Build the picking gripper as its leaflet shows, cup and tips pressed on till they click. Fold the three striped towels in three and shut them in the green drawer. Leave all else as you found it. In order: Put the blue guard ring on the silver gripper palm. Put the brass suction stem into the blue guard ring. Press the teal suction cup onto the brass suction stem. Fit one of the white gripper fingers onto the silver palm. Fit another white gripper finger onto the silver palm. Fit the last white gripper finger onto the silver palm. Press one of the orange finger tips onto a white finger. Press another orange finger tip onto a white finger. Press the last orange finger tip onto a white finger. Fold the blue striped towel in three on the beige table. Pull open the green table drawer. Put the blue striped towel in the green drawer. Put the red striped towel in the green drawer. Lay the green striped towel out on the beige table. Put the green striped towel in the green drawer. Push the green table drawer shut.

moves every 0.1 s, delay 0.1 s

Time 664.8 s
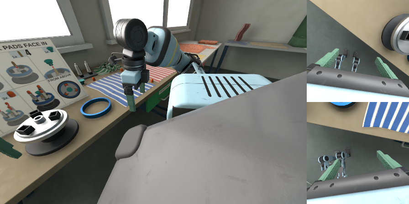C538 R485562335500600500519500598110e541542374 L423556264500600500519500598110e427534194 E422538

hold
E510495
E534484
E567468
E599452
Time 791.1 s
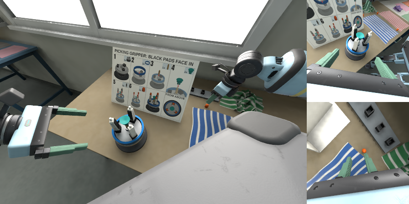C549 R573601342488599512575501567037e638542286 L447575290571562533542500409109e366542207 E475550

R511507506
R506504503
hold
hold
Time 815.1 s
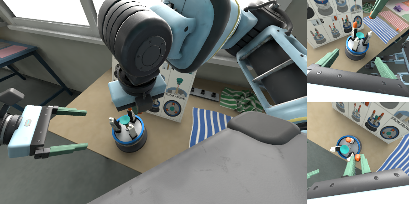C550 R488567299491598519591500542017e559521331 L447575290571562533542500409109e366542207 E475550

R484508485
R489505490
R493503494
R496502497
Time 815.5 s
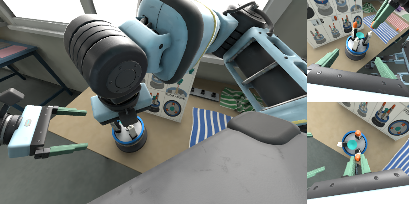C549 R481570293491598519591500542017e548521330 L447575290571562533542500409109e366542207 E475550

hold
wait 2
R500501499
R500503499
R500505499
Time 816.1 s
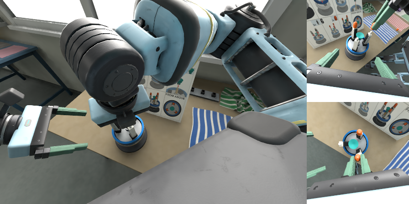C550 R481570293491598518591501542017e547522329 L447575290571562533542500409109e366542207 E475550

R501507499
R501506499
R500504499
hold
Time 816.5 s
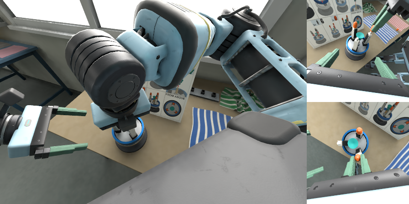C550 R481573292491598518591501542017e547523330 L447575290571562533542500409109e366542207 E475550

hold
hold
R501501501
R501502501
hold
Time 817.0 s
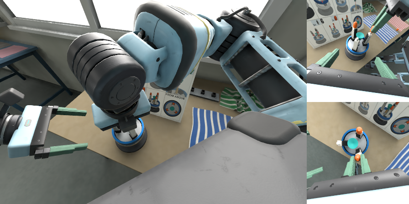C549 R481574292491598518591501542017e547523330 L447575290571562533542500409109e366542207 E475550

hold
hold
R501501500
R502501501
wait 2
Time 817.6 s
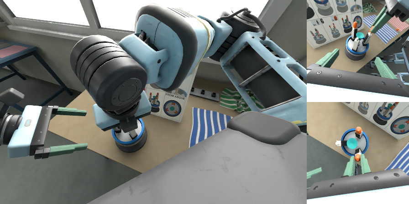C550 R481574292491598519591501542017e547524330 L447575290571562533542500409109e366542207 E475550

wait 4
R500501500
R500502500
R500502500e501498500
R499502500e500499500
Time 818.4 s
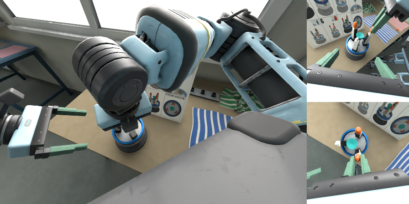C550 R482575292491598518591501542017e547524330 L447575290571562533542500409109e366542207 E475550

R499502500
R500503500
hold
hold
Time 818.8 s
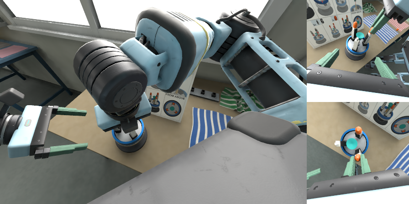C550 R481576292491598518591501542017e547524330 L447575290571562533542500409109e366542207 E475550

hold
R500501500
R500502500
R500503500
R500504500
R500504500
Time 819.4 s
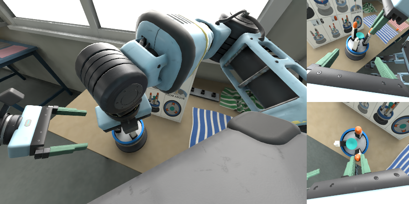C550 R481577292491598518591501542017e547525330 L447575290571562533542500409109e366542207 E475550

R500504500
R500505500
R500506500
R500507500
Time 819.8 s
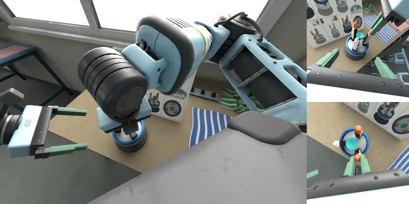C549 R481578293490598519591501542017e547525330 L447575290571562533542500409109e366542207 E475550

R500508501
hold
hold
R500507501
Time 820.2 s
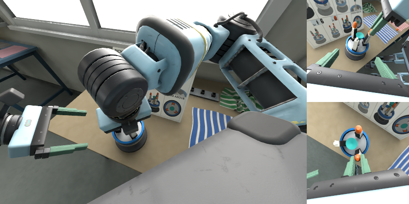C549 R481578293490598519591501542017e547526331 L447575290571562533542500409109e366542207 E475550

R500505501
R500503501
R500501501
R500498500
